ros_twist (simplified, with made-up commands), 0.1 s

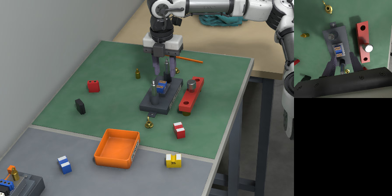R 686 -148 103, -1 1 -100, -100 -7 1, 40. Base. Camera 167 994 932, 37 -71 -59, -91 -40 -8

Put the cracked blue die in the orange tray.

twist: {linear: {x: 0.024, y: 0.003, z: -0.151}, angular: {x: 0.00, y: 0.00, z: 0.00}}
gripper: {position: 0.040}
cmd_vel: {linear: {x: 0.000, y: 0.000}, angular: {z: 0.00}}
